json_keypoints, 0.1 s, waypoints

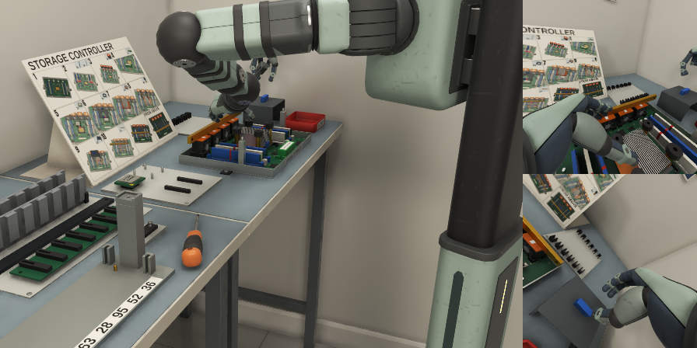R 673 -248 137, 1 -1 -100, 94 35 1, 28, tips 13 19 104, 20 60 106, 5 59 105, -8 34 55. L 529 28 104, 20 -74 -64, -96 -26 1, 74, tips 13 6 104, 17 -80 107, 4 -80 105, -11 -83 102. Base. Camera -434 1052 481, 61 -71 -36, -75 -66 2
{"right": {"points": [671.9, -247.0, 257.2, 650.4, -256.5, 137.1, 695.8, -239.6, 137.3], "thumb": [13.0, 18.7, 104.5], "index": [20.0, 59.9, 105.9], "middle": [5.0, 59.5, 104.9], "ring": [-8.3, 33.8, 55.5]}, "left": {"points": [504.8, 116.9, 180.7, 483.3, 15.5, 104.1, 573.9, 40.3, 103.4], "thumb": [12.5, 6.3, 104.4], "index": [17.4, -80.3, 106.8], "middle": [3.5, -80.2, 105.1], "ring": [-10.6, -83.1, 102.5]}, "base": [0.0, 0.0, 0.000]}

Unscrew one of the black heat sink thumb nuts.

{"right": {"points": [671.9, -247.0, 257.2, 650.2, -256.5, 137.1, 695.9, -239.6, 137.3], "thumb": [12.8, 18.9, 104.5], "index": [20.0, 60.0, 105.9], "middle": [5.9, 60.1, 105.8], "ring": [-8.3, 33.8, 55.6]}, "left": {"points": [547.4, 109.7, 191.1, 497.7, 36.2, 103.8, 562.6, 22.3, 103.8], "thumb": [12.6, -11.3, 104.5], "index": [17.3, -70.6, 105.2], "middle": [3.5, -63.2, 105.1], "ring": [-10.6, -65.3, 102.3]}, "base": [-0.2, -0.1, 0.000]}
